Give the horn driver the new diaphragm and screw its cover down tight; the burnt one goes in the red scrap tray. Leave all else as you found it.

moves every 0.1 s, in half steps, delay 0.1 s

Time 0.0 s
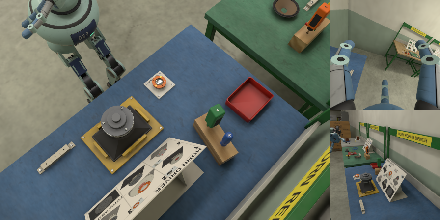C567 R407640371423516439439510579142t500418647i571541647m429541647e398609472

hold
B504498500
B514495500
B528490500
B541484500
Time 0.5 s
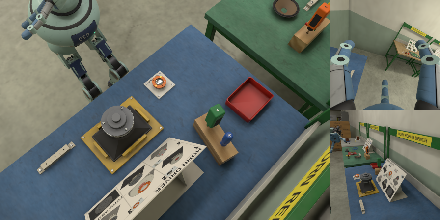C567 R409639366423516438439511579142t500418647i571541647m429541647e401609466

B550481500
B555479500
B554479500
B551481500
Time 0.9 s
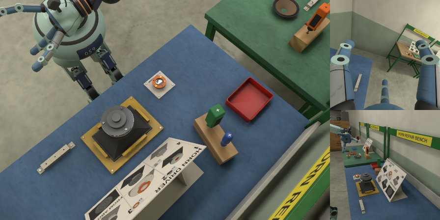C567 R421640343423516439439510579142t500418647i571541647m429541647e411609444

B543484500
B531488500
B519493500
hold
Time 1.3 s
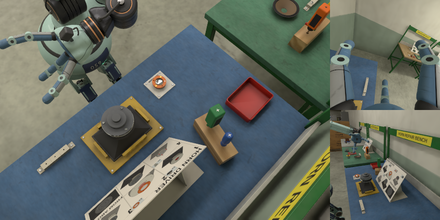C567 R428640328423516439440510579142t500418647i571541647m429541647e418609429

hold
hold
hold
hold
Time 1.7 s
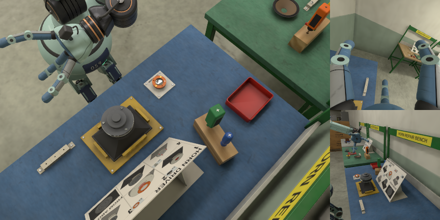C567 R427640329423516439439510579142t500418647i571541647m429541647e418609430

hold
hold
hold
hold
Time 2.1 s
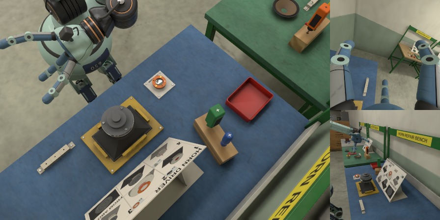C567 R427640329423516439439510579142t500418647i571541647m429541647e418609430

R545500516496478499500t500503500i497498500m503498500
R592502533490456500500t500512500i490494500m510494500
R607500543488450499500i490494500m510494500
R608500539490450497500t500510499i491495499m509495499
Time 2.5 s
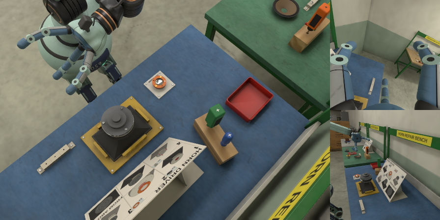C567 R444640334441512420422514560128t500428647i562536647m438536647e413609434

R606502535490452497500t500500501i497498501m503499501
R606502535490452497500t500510502i484491502m516491502
R609500537491454496500t500499500i499500500m501500500
R607500536492458494500t500501499
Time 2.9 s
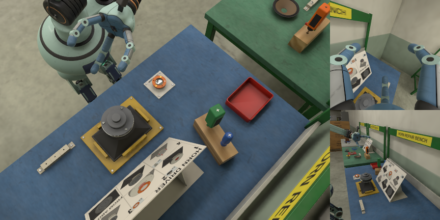C567 R468640342472506404406520529106t500435648i552530648m448530648e409608435

R608500534492458494500t500501499i499499499m501499499
R607502533492460494500t500500499i504502499m496502499
R608504534494462495500
R608508534495464496500
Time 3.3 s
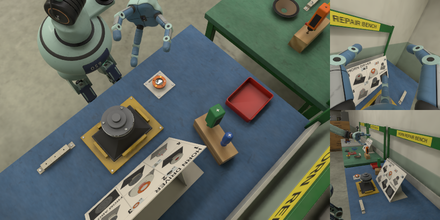C567 R492640350501502400403525500115t500433647i556532647m444533647e412609432

R605522532496466499500
R599542530496468505500
R581568524499472512500
R563590519501474516500
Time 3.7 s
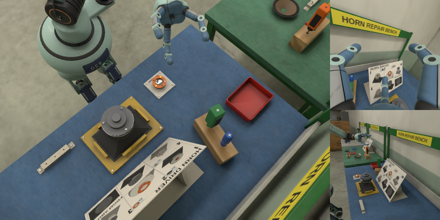C567 R514649357523500403405521477118t500433646i558533647m442534647e422610430

R542602513503478520500
R526610509506480522500
R516614505506482522500
R510614503509482521500
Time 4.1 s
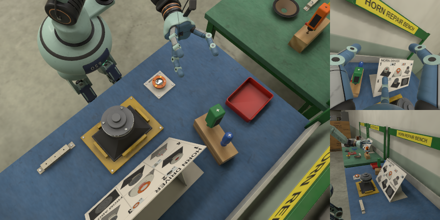C567 R521673359537508407407507464118t500433646i558533647m442534647e431612428

R510616503512484521500
R512614504513484519500
R513614502513486519500
R514612501514488518500
